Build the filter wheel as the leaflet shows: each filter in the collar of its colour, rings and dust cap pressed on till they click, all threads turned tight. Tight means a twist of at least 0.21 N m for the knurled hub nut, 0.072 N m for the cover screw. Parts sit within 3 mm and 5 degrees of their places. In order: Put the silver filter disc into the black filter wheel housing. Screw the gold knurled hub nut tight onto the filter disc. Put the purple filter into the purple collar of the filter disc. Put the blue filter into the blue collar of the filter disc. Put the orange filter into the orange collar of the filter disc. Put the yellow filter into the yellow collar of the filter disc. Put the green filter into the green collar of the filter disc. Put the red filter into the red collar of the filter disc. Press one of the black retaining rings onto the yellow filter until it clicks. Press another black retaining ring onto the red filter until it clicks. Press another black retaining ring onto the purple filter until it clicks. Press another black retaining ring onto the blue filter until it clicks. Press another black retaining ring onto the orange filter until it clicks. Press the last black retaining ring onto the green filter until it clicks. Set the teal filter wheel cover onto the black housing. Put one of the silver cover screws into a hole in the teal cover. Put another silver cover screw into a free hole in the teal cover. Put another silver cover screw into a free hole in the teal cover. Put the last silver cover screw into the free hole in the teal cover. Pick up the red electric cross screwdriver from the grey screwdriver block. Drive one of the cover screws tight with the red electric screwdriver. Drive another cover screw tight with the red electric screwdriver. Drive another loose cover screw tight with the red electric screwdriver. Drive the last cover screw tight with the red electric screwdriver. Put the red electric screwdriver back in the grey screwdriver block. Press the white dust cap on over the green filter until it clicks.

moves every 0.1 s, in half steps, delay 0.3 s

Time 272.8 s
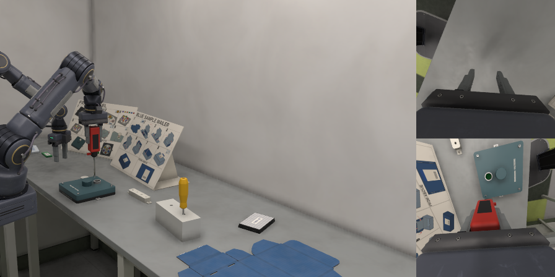C514 R382618689500600500418500442042e388534615 L335649721500600500531500595050e282540692

hold
hold
R500522498
hold
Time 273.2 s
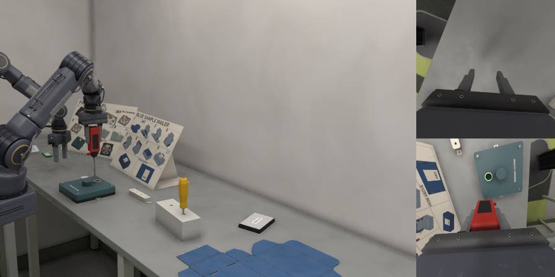C514 R382618689501600500418500442042e388534615 L335649721500600500531500595050e282540692

R498524498
hold
hold
hold
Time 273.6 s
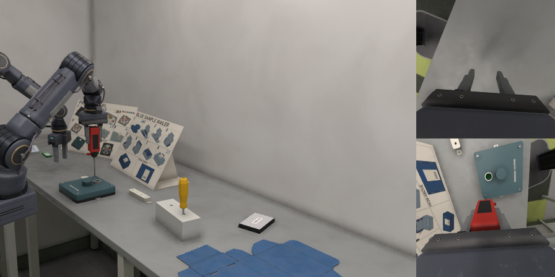C514 R382619689500600500418500442042e388534615 L335649721500600500531500595050e282540692

hold
hold
R500524498
hold
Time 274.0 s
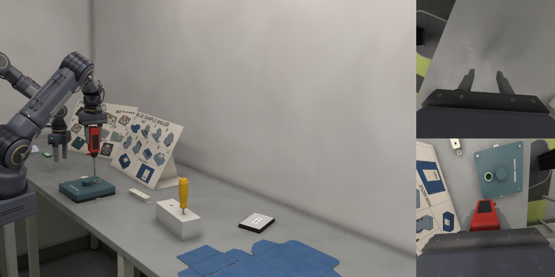C514 R382619689501600500418500442042e388534615 L335649721500600500531500595050e282540692

hold
hold
hold
R498524498
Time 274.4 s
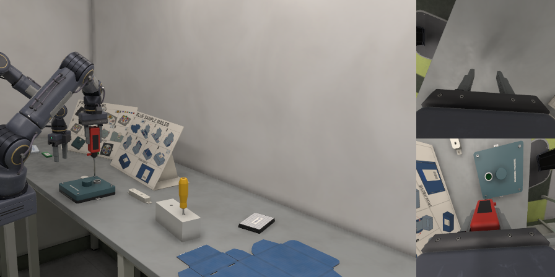C514 R382619689500600500418500442042e388535615 L335649721500600500531500595050e282540692

hold
hold
hold
hold
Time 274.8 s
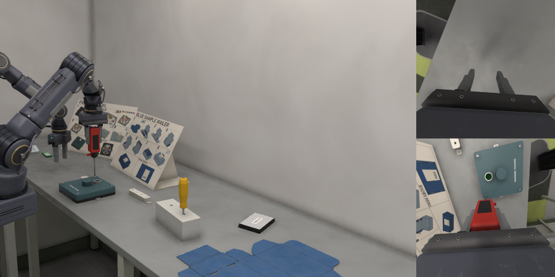C514 R382619689500600500418500442042e388535615 L335649721500600500531500595050e282540692

hold
hold
hold
hold
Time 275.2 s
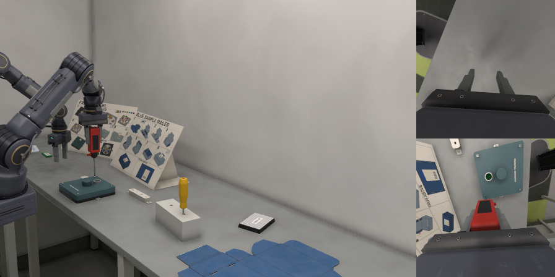C514 R382619689500600499418500442042e388535616 L335649721500600500531500595050e282540692

hold
hold
hold
R498520498
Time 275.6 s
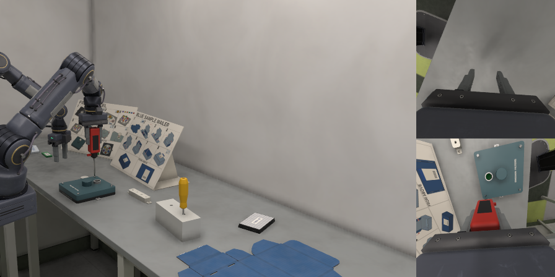C514 R382620689500600500419500441042e388535616 L335649721500600500531500595050e282540692

hold
hold
R498512498502502500500
R498504498502500500500
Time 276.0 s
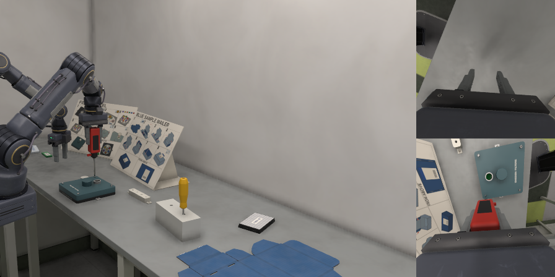C514 R382620689500600500420500440042e388535616 L335649721500600500531500595050e282540692

hold
R498502498
hold
hold
R500490500
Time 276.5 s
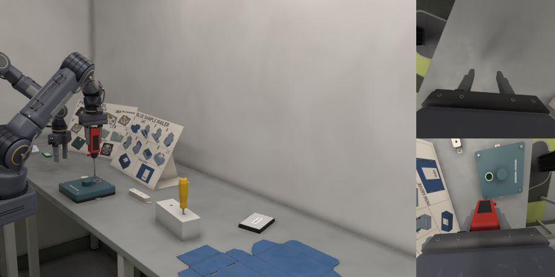C514 R382620689500600500420500440042e388535615 L335649721500600500531500595050e282540692

R500480500500500500500
R498472500
R499466496
R512468480
R527464467
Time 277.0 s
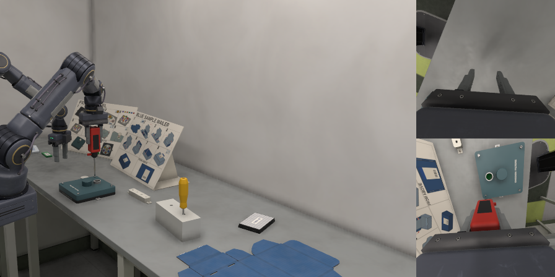C514 R382618689500600500420500440042e388535615 L335649721500600500531500595050e282540692

R546468446
R555480432
R563492425
R563500423e520490437
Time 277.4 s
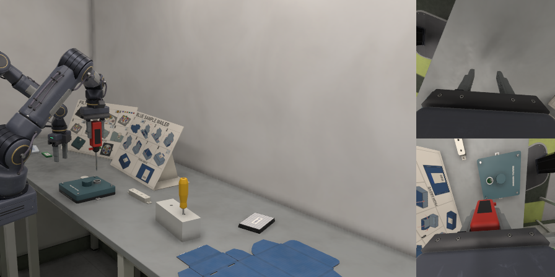C514 R386611685500600500420500440042e388531610 L335649721500600500531500595050e282540692

R560512427
R552522437
R536530456
R519532477500500500500
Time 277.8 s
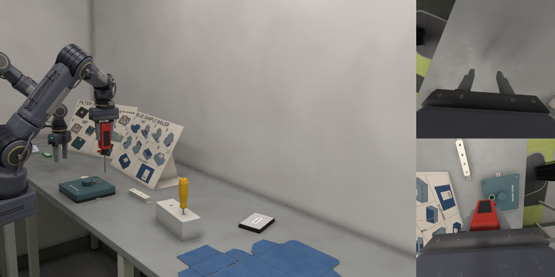C514 R399610670500600500420500440042e391527597 L335649721500600500531500595050e282540692

R504520493
hold
hold
hold
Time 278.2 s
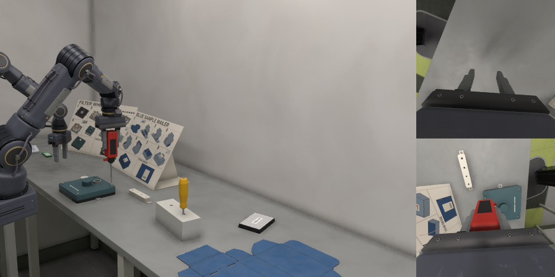C514 R406617662500600500420500440042e394527591 L335649721500600500531500595050e282540692

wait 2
R498502498
R498506498
R498510498
R498512500
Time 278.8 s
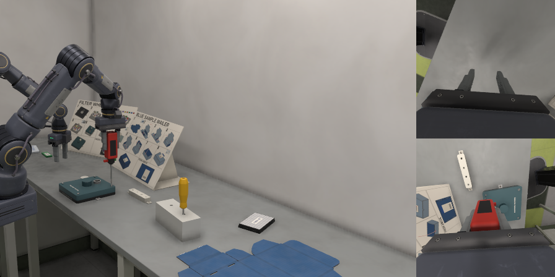C514 R406617662500600500420500440042e394528591 L335649721500600500531500595050e282540692

R498516500
R500522498
R500522498
R500524498
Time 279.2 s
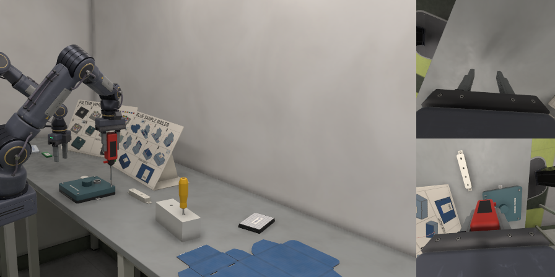C514 R406618662500600500420500440042e394528591 L335649721500600500531500595050e282540692

hold
hold
hold
hold
